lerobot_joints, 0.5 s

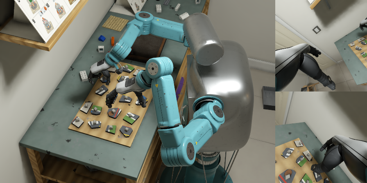R joints 100 23 -81 101 -123 91 -104, 550 -55 208, -1 0 -100, 100 -2 -1, 37, tips 15 10 124, 16 81 125, 6 43 75. L joints 136 61 -63 107 98 -115 48, 388 310 475, 0 0 -100, -100 0 0, 96, tips 15 12 123, 21 -106 124, 4 -106 125. Torso joints 270. Base. Camera 304 1247 1509, 4 -69 -72, -100 -7 2
{"right_j1.pos": 100.2, "right_j2.pos": 22.9, "right_j3.pos": -81.0, "right_j4.pos": 101.5, "right_j5.pos": -123.1, "right_j6.pos": 91.4, "right_j7.pos": -103.7, "right_grip.pos": 38, "right_thumb_x.pos": 15.4, "right_thumb_y.pos": 10.3, "right_thumb_z.pos": 124.4, "right_index_x.pos": 15.7, "right_index_y.pos": 80.9, "right_index_z.pos": 125.2, "right_middle_x.pos": 6.3, "right_middle_y.pos": 43.3, "right_middle_z.pos": 74.6, "left_j1.pos": 135.6, "left_j2.pos": 60.8, "left_j3.pos": -63.4, "left_j4.pos": 106.7, "left_j5.pos": 97.9, "left_j6.pos": -115.2, "left_j7.pos": 47.6, "left_grip.pos": 100, "left_thumb_x.pos": 15.2, "left_thumb_y.pos": 12.0, "left_thumb_z.pos": 123.1, "left_index_x.pos": 21.2, "left_index_y.pos": -105.7, "left_index_z.pos": 124.2, "left_middle_x.pos": 4.1, "left_middle_y.pos": -106.2, "left_middle_z.pos": 125.3, "t1.pos": 269.7, "forward.pos": 0.0, "left.pos": 0.0, "turn_left.pos": 0.0}

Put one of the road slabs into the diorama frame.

{"right_j1.pos": 89.3, "right_j2.pos": 18.8, "right_j3.pos": -88.3, "right_j4.pos": 83.1, "right_j5.pos": -133.6, "right_j6.pos": 73.6, "right_j7.pos": -108.0, "right_grip.pos": 21, "right_thumb_x.pos": 15.3, "right_thumb_y.pos": 18.4, "right_thumb_z.pos": 124.4, "right_index_x.pos": 15.7, "right_index_y.pos": 68.9, "right_index_z.pos": 125.3, "right_middle_x.pos": 6.3, "right_middle_y.pos": 43.3, "right_middle_z.pos": 74.5, "left_j1.pos": 135.6, "left_j2.pos": 60.8, "left_j3.pos": -63.4, "left_j4.pos": 106.7, "left_j5.pos": 98.0, "left_j6.pos": -115.2, "left_j7.pos": 47.6, "left_grip.pos": 100, "left_thumb_x.pos": 15.2, "left_thumb_y.pos": 12.0, "left_thumb_z.pos": 123.1, "left_index_x.pos": 21.2, "left_index_y.pos": -105.7, "left_index_z.pos": 124.2, "left_middle_x.pos": 4.1, "left_middle_y.pos": -106.2, "left_middle_z.pos": 125.3, "t1.pos": 269.7, "forward.pos": -0.2, "left.pos": -0.2, "turn_left.pos": 0.0}
